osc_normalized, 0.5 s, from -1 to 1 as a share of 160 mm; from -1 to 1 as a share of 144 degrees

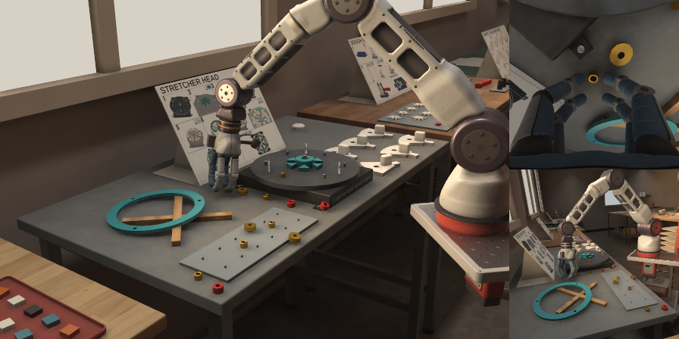R 857 -294 23, 18 3 -98, -16 99 0, 24, tips 18 -21 147, 18 20 146, -18 20 146, -18 -20 147. Base. Camera 954 1147 584, -12 -93 -34, -99 14 -2

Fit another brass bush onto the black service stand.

[-0.002, -0.001, -0.021, 0.000, 0.000, 0.000, 0.75, 0.000, 0.034, 0.003, 0.000, -0.027, -0.001, 0.000, -0.027, -0.001, 0.000, 0.033, 0.003, 0.000, 0.000, 0.000]
